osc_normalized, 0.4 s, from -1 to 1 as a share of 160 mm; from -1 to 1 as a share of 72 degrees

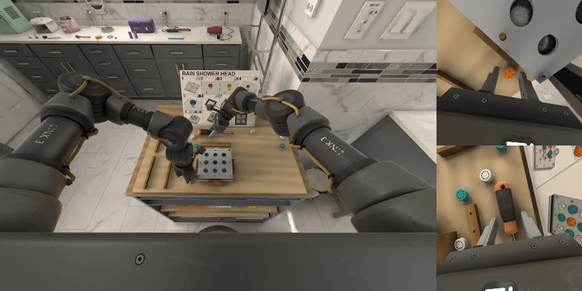R 662 38 31, 1 50 -87, 100 -2 0, 50. L 389 127 35, 0 0 -100, -87 -49 0, 42. Base. Head 0 54. Camera 124 0 651, 58 0 -81, 0 -100 0

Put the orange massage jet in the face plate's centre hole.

[0.000, 0.000, 0.000, 0.000, 0.000, 0.000, 0.09, 0.002, 0.003, -0.014, 0.001, 0.002, 0.000, 0.24, 0.000, 0.000, 0.000, 0.000, 0.000]
